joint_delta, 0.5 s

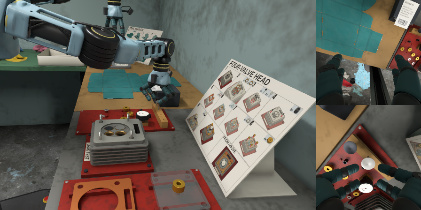R joints 68 26 -71 59 -112 93 -90, 574 -209 871, -8 -4 -100, 50 -86 0, 33, tips 19 -24 109, 19 25 109, -19 25 110, -19 -24 109. L joints 104 32 -90 84 -79 98 -37, 518 135 1090, 0 0 -100, 0 -100 0, 112, tips 19 66 131, 19 -66 131, -19 -66 131, -19 66 131. Torso joints 715. Base. Camera 155 -934 1213, 47 80 -38, 87 -48 7

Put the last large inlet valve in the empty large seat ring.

R495497497491497490496499t500503500i500497500m500498500r500503500 B500500500
